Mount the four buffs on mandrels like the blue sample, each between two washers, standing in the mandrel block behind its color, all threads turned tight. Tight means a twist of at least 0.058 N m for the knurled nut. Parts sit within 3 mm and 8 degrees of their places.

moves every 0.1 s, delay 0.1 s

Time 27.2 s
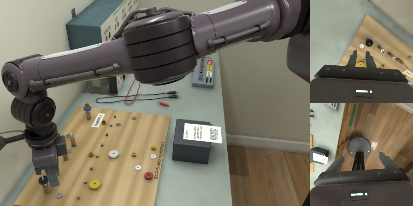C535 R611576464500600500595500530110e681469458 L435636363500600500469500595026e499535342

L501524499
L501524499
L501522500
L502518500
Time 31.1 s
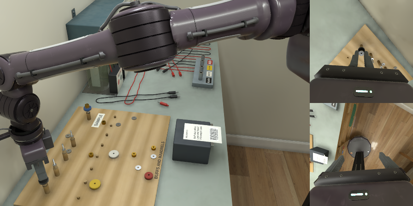C535 R611576464500600500595500530110e681469458 L426634366500600500450500587016e493535351

L502502500
L502502500
L501501500
L501502499
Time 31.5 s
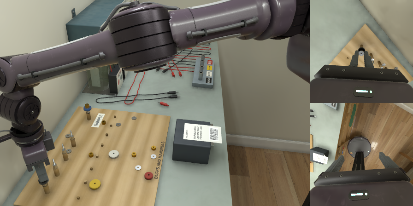C535 R611576464500600500595500530110e681469458 L426635366500600500450500587016e493536351

L502503499
L502504499
L502504499
L501502500
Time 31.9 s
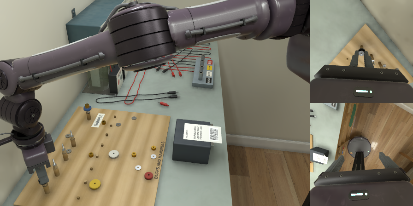C535 R611576464500600500595500530110e681469458 L426637366500600500450500587016e492536352

L501500500500500500510
hold
hold
hold
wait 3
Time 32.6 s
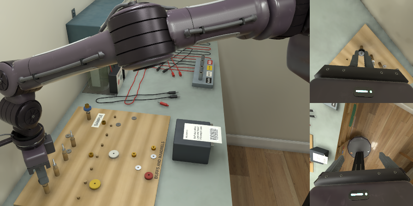C535 R611576464500600500595500530110e681469458 L426638366500600500450500587016e492536353

hold
hold
hold
hold
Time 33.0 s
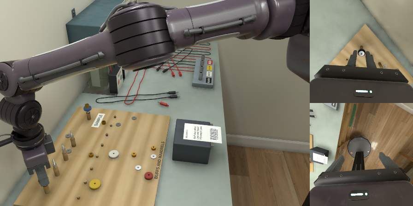C535 R611576464500600500595500530110e681469458 L426638366500600500450500587026e492536353

hold
hold
L502493499
L503487500
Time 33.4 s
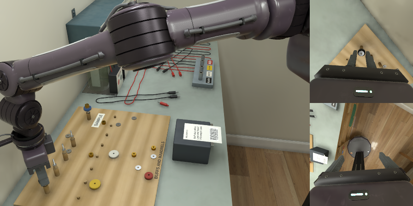C535 R611576464500600500595500530110e681469458 L426638366500600500450500587026e492536352

L506481506500505501500e505502490
L512478514500510501496e507500487
L521486527500516500500e505498491
L529498538500520500500e503499494
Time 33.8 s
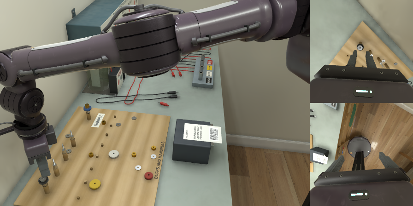C535 R611576464500600500595500530110e681469458 L428631369499600500457500590026e495536348

L532508545500522500500
L532514543500521499500
L528517537501519499500
L523519529501517500500
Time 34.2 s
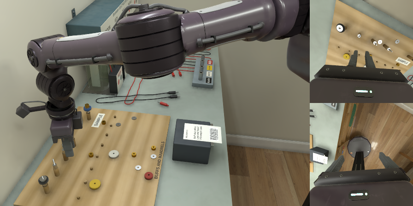C535 R611576464500600500595500530110e681469458 L441634388500600499487500599022e495535347

L517518520500514500500
L512516514500510500500
L507512508501507500500
L503508503501504500500
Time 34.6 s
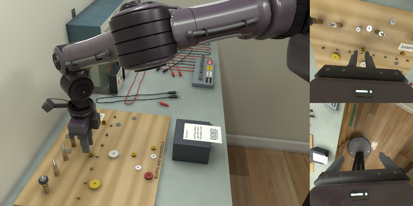C535 R611576464500600500595500530110e681469458 L448642398500600500509500600022e493535352

L501504500
hold
hold
hold
L502503500
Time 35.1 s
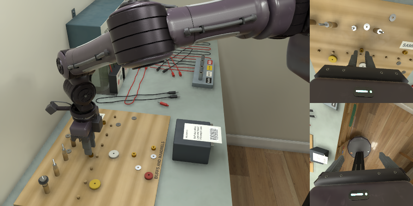C535 R611576464500600500595500530110e681469458 L449645399500600500513500599022e492535353

L502509500500501500500
L501512500
L501512499
L502509499
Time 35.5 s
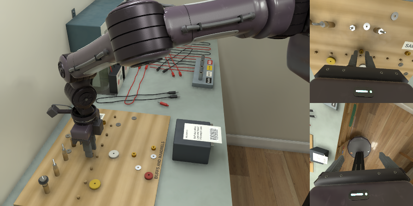C535 R611576464500600500595500530110e681469458 L449648399500600500514500599022e491535355

L501505499
L501502499
hold
hold
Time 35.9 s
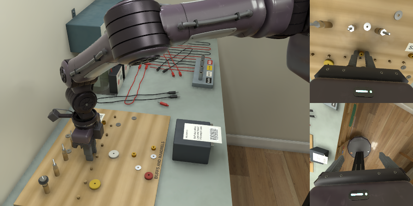C535 R611576464500600500595500530110e681469458 L449651399500600500514500599022e490535357

L502500500500500500477
hold
hold
hold
hold
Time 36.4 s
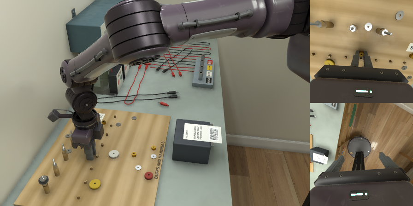C535 R611576464500600500595500530110e680469458 L449651399500600500513500599012e490535357

hold
hold
hold
L501500500
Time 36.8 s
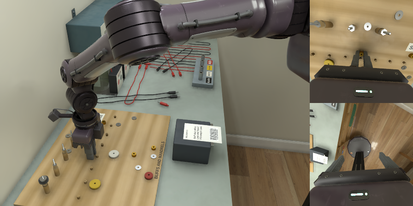C535 R611576464500600500595500530110e680469458 L449651399500600500513500599012e490535357

hold
hold
L501494499
L501488499500499501500
L499477496500494501500e506502487
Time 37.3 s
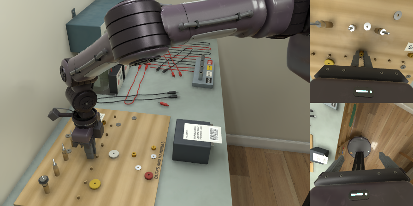C535 R611576464500600500595500530110e680469458 L449650399500600500513500599012e490535356

L495468490500489500500e508503483
L487467478500484499500
L478470465500479500500
L472478458500478500500
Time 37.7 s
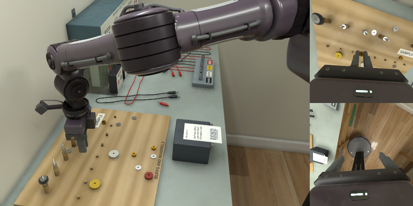C535 R611576464500600500595500530110e681469458 L444637392500600500493500600012e494536349

L471486456500479500500
L473493460500481500500
L477497466499483500500
L483500473499487501500
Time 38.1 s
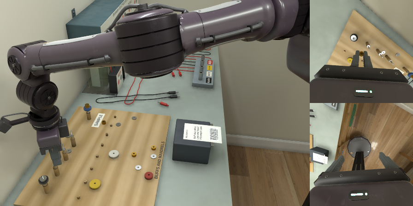C535 R611576464500600500595500530110e681469458 L430632372500600500460500592012e495535348

L487502479500490501500
L492503486500493500500
L496502493500496500500
L499501497
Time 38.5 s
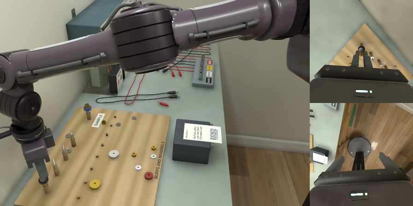C535 R611576464500600500595500530110e681469458 L426633366500600500450500587012e493535350

hold
hold
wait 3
L502500499
L502501499
